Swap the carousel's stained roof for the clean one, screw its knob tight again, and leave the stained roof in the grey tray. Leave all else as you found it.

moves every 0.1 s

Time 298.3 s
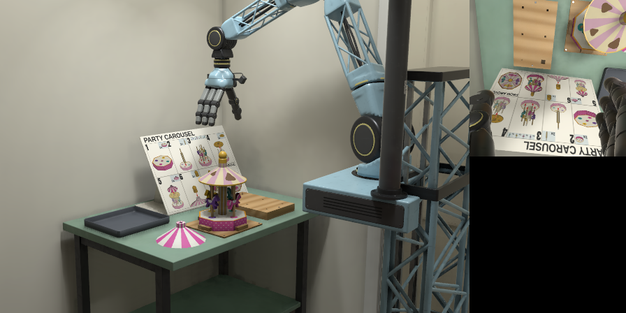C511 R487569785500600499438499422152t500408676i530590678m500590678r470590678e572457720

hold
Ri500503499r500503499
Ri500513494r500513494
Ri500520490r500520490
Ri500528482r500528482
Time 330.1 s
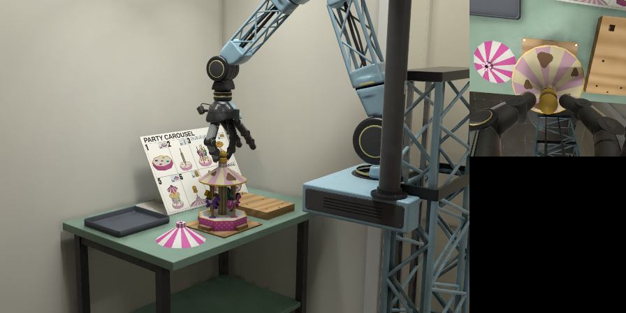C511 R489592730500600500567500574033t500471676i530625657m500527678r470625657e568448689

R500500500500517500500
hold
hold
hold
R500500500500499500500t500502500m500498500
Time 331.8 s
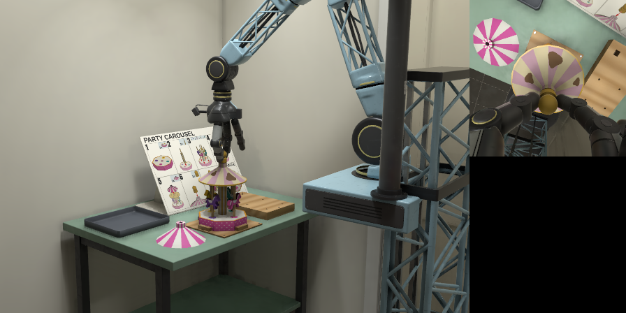C511 R489592730500600500524500597020t500478675i530615665m500521677r470615664e569449691

R500499500500456500500i500492505r500492505
R500499500500456500500i500492505r500492505
R500499500500456500500i500492505r500492505
R500499500500456500500i500492505r500492505
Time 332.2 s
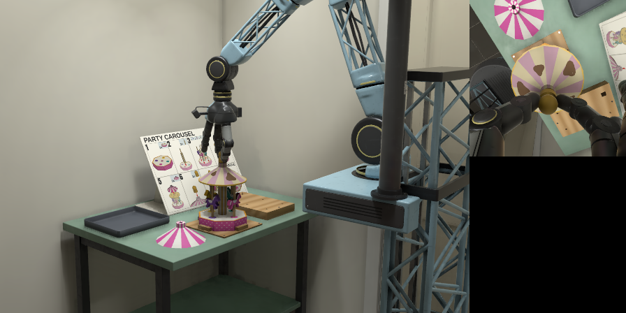C511 R489592730500600500467500594020t500478675i530607670m500521677r470607670e571449693

R500499500500456500500i500493504r500492504
R500499500500456500500
R500499501500456499500
R500499501500456499500i500498501r500496502
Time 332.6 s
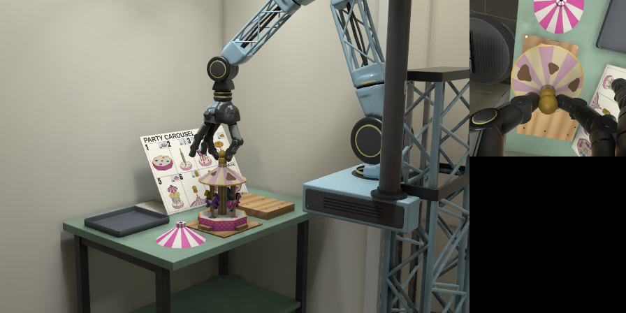C511 R489592730500600500416500554020t500478675i530599675m500521677r470598675e572449696

R500499500500456500500e504501511
R500499500500456500500
R500500501500456499500
R499499500500455499500
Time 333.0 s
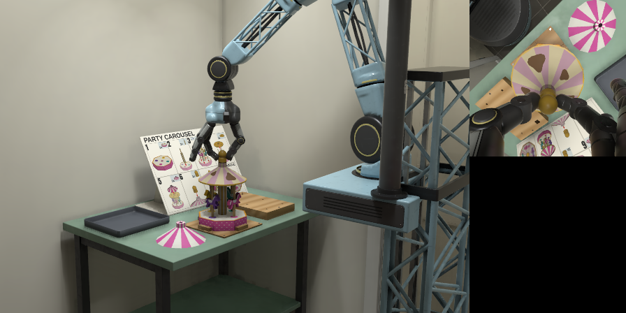C511 R489592730500600501402500483020t500478675i530598675m500521677r470595677e574449700

R500499500500456500500
R500500500500456500500
R500500500500456499500
R499499500500456499500
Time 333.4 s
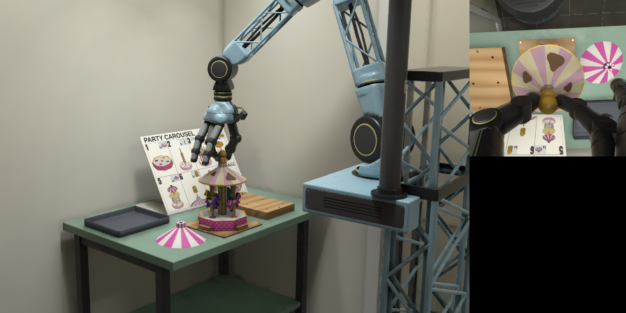C511 R489592730500600500433500426020t500478675i530598675m500521677r470595677e575450703

R499499500500456500500
R500500500500455500500
R500500500500455499500
R500500500500454499500
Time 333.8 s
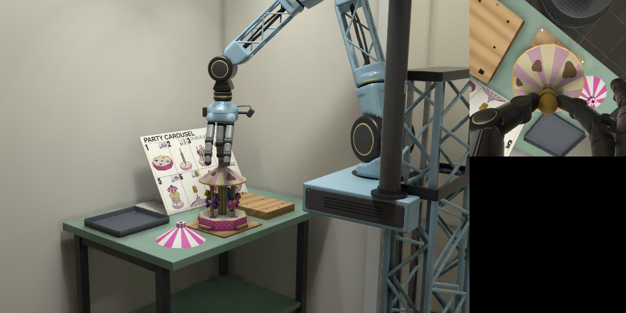C511 R489592730500600500494500400020t500478675i530598675m500521677r470595677e577451708

R499500500500454500500
R500500500500455500500e508505517
R500500500500462500500
R499500500500471500500
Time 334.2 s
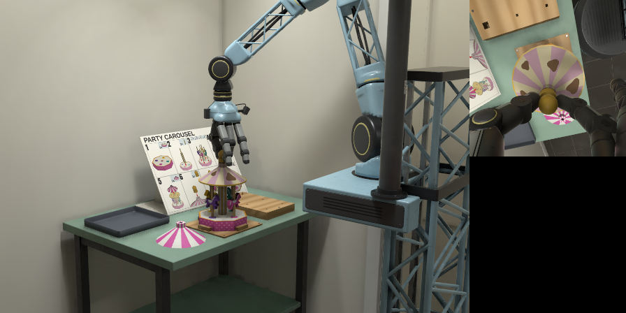C511 R489592730500600500555500417020t500478675i530598675m500521677r470595677e580452714

R499499499500483500500
hold
R500498500
R500497500
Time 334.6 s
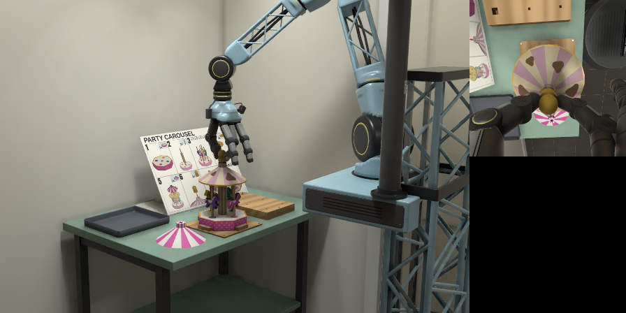C511 R489591730500600500568500426020t500478675i530598675m500521677r470595677e581453716

R500498500
hold
hold
R500494500500503500500
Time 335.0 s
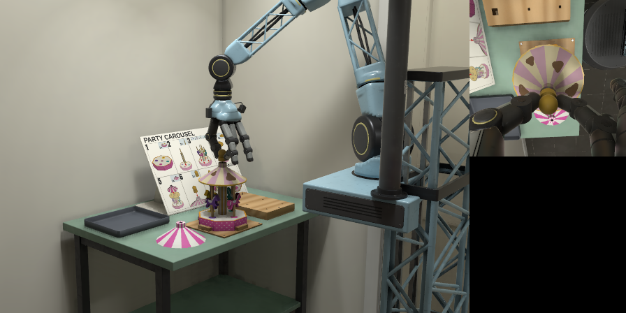C511 R489591730500600500567500426020t500478675i530598675m500521677r470595677e581453715

R502489500500506500500
R510487503500507500500
R520490508500508500500
R531501515500508500500
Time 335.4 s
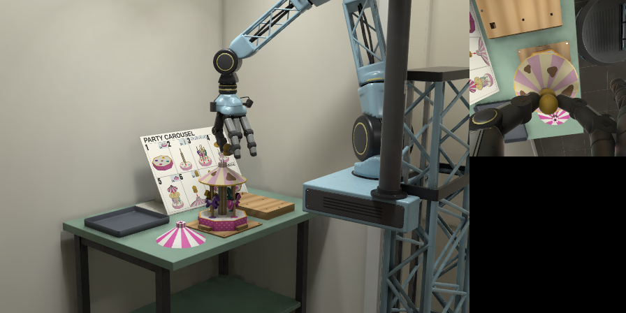C511 R495586733500600500558500419019t500478675i530598675m500521677r470595677e585450710

R537513521500507500500
R538522526500507500500
R536526529500507500500
R531530532500507500500
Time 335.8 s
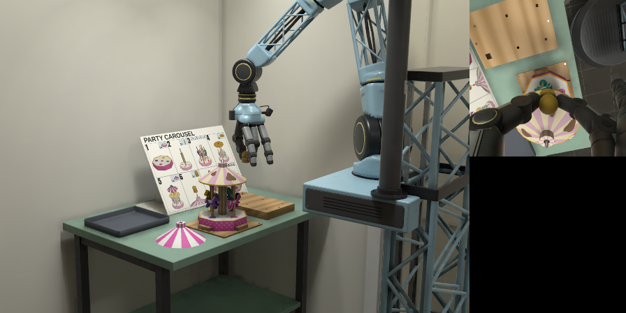C511 R510596744500600500549500413019t500478675i530598675m500521677r470595677e590449710

R527532535500508499500
R521533537500508499500
R517533538501507500500
R512533540501507500500
